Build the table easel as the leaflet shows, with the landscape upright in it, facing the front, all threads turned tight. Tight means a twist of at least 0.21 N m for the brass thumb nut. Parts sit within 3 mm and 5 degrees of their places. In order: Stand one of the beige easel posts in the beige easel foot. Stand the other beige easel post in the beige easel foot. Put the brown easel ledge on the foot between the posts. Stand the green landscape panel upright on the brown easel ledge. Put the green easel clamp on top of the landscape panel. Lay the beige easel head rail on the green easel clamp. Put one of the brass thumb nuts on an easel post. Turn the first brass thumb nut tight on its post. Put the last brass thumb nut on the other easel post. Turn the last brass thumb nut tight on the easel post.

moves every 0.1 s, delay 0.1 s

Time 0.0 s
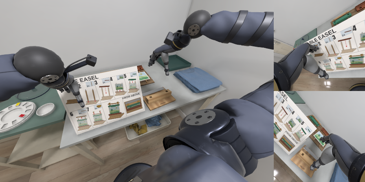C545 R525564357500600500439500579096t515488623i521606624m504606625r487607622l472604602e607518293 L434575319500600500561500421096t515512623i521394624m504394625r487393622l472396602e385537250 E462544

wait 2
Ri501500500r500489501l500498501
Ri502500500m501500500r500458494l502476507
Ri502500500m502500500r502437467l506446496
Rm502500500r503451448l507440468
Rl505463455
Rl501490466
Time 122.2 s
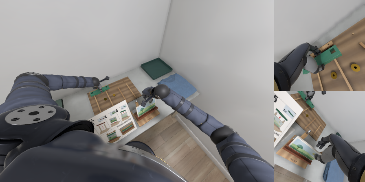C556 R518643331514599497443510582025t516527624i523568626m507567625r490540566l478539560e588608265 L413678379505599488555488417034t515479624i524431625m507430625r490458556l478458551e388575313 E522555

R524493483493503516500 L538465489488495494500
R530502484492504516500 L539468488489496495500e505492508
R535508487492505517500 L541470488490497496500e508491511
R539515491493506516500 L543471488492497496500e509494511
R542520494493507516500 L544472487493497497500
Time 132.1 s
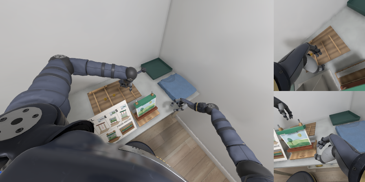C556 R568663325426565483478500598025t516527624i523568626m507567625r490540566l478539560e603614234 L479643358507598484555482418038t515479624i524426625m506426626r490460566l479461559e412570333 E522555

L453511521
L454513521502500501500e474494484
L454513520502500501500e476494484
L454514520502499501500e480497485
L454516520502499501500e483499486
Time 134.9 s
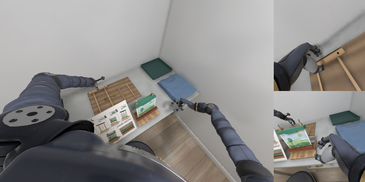C556 R568663325426565483478500598025t516527624i523568626m507567625r490540566l478539560e603614234 L396688394500600500551500414038t515479624i524426625m506426626r490460566l479461559e396581318 E522555

L501510500
L501513501500501500500
L501514501
L501513500t500497500i500503500m500505500
L500510500t500489500i500511500m500512500
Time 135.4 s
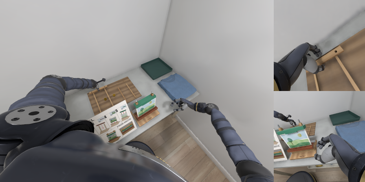C556 R568663325426565483478500598025t516527624i523568626m507567625r490540566l478539560e603614234 L397694394500600500550499414038t515479624i524426625m506427626r490460566l479461559e400586319 E522555

L499506500t500489500i500511500m500512499
L499503500t500491500i500510500m500506499
Lt500502500i500502500m500500499
Lt500495498i499502499m500503499r500500499
R500500500 Lt501488496i499504498m500507498r500500497l500500498
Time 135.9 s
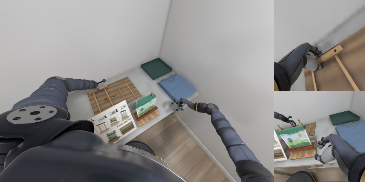C556 R568663325426565483478500598025t516527624i523568626m507567625r490540566l478539560e603614234 L396697394500600500550500414022t515473625i524436626m506436625r490460566l479461559e402589319 E522555

Lt502482495i499507498m500509497l500500497
Lr500500497
Li499507498m499508497r500500497l501500497
L500500500t501484495r500500497
Lr500500497l501499498
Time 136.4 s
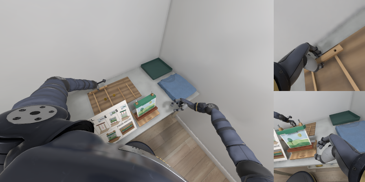C556 R568663325426565483478500598025t516527624i523568626m507567625r490540566l478539560e603614234 L396697394500600500550500414019t515471624i524437625m506437625r490460562l479461555e402589319 E522555

Lr500500497l500500498
hold
Lr500499498l500500498
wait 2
L500496500r500499499l500499499
L501491500
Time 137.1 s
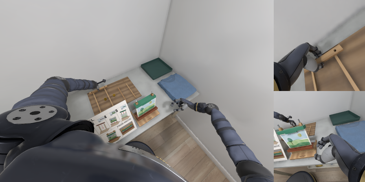C556 R568663325426565483478500598025t516527624i523568626m507567625r490540566l478539560e603614234 L396697394500600500550500414019t515471624i524437625m506437625r490459558l479460552e402589319 E522555

L502482499
L504474498r499499499l500499499e483477499
L511467496499500499500
L520464493497500498500
L528463489497499498500
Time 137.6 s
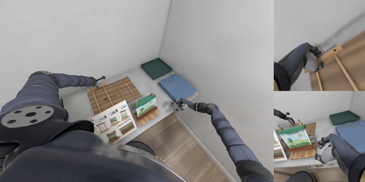C556 R568663325426565483478500598025t516527624i523568626m507567625r490540566l478539560e603614234 L400684393501600499551499414019t515471624i524437625m506437625r490458556l478459551e395579318 E522555

L535463487497500498500
L539465485496500498500
L541468484496500498500
L543470483497500497500e497486501
L543471483497500497500e500489503
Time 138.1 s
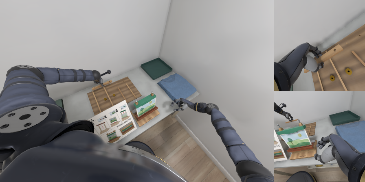C556 R568663325426565483478500598025t516527624i523568626m507567625r490540566l478539560e603614234 L420665385504600494551492414019t515471624i524437625m506437625r490458556l478459551e388569315 E522555

L543472482496500498500
L544474481496500498500
L545474481497500498500
L545475481497500498500
L545476481
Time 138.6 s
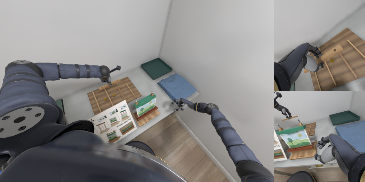C556 R568663325426565483478500598025t516527624i523568626m507567625r490540566l478539560e603614234 L443650374508599489551486415019t515471624i524437625m506437625r490458556l478459551e389565318 E522555

L546477481498500499500e517498516
L546479480497500498500e521497518
L546479480497500498500e523499518
L546480478e527501519
L546481478498500499500e529501519
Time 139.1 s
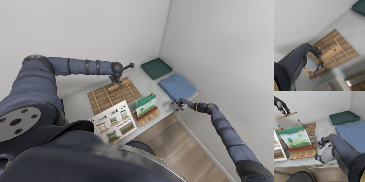C556 R568663325426565483478500598025t516527624i523568626m507567625r490540566l478539560e603614234 L468638363511598485550482416019t515471624i524437625m506437625r490458556l478459551e398565326 E522555

L547483478498500499500e533503519
L547485477498500499500e538502519
L547487476498500499500
L547490476
L545497475499500500500
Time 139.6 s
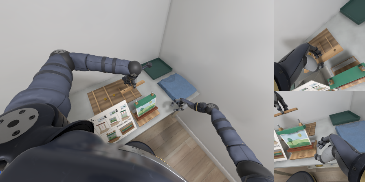C556 R568663325426565483478500598025t516527624i523568626m507567625r490540566l478539560e603614234 L490630352512598483550479416019t515471624i524437625m506437625r490458556l478459551e417566336 E522555

L541504476e544508509
L531511481
L520514486
L509513492
L503509497500500500500
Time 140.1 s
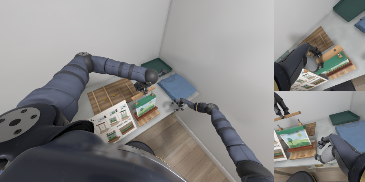C556 R568663325426564483478500598025t516527624i523568626m507567625r490540566l478539560e602614234 L509634340512598482550478416019t515471624i524437625m506437625r490458556l478459551e437571339 E522555

L500505499
hold
hold
hold
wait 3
L501500500
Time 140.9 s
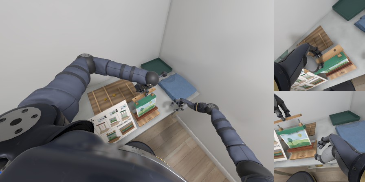C556 R568663325426565483478500598025t516527624i523568626m507567625r490540566l478539560e603614234 L510636339512598482550478416019t515471624i524437625m506437625r490458556l478459551e438573339 E522555

L501501500499501501500
L501503500
L501504500499500500500
L501505499
L500505499
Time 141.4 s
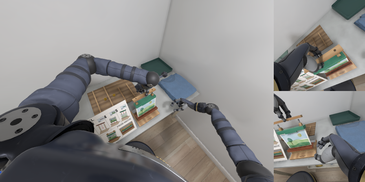C556 R568663325426565483478500598025t516527624i523568626m507567625r490540566l478539560e603614234 L510637339511597480550477416019t515471624i524437625m506437625r490458556l478459551e439573339 E522555

L500505499
L500504499
L501504499
L501505500
L500505499
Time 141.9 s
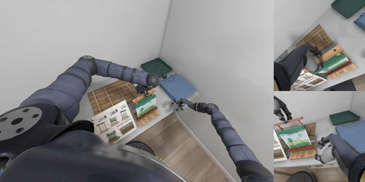C556 R568663325426565483478500598025t516527624i523568626m507567625r490540566l478539560e603614234 L511640339511597480550477416019t515471624i524437625m506437625r490458556l478459551e440575339 E522555

L500505498
L501505498
L500500500
hold
hold
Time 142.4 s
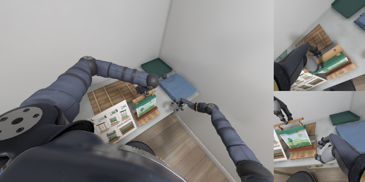C556 R568663325426565483478500598025t516527624i523568626m507567625r490540566l478539560e603614234 L511640339511597480550477416019t515471624i524437625m506437625r490458556l478459551e440575339 E522555

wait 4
L500501499
L500502499
L501504498
L501505498
L501507498
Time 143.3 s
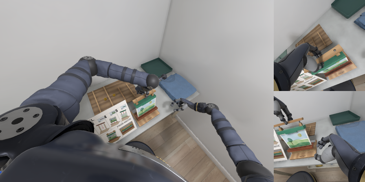C556 R568663325426565483478500598025t516527624i523568626m507567625r490540566l478539560e603614234 L511641339511597481550478416019t515471624i524437625m506437625r490458556l478459551e440576339 E522555

L500500500500500500500
hold
hold
hold
hold
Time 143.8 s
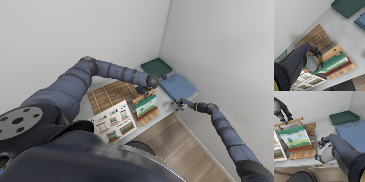C556 R568663325426564483478500598025t516527624i523568626m507567625r490540566l478539560e603614234 L511641339511597481550478416019t515471624i524437625m506437625r490458556l478459551e440576338 E522555

hold
hold
L499499500
L499498500
hold
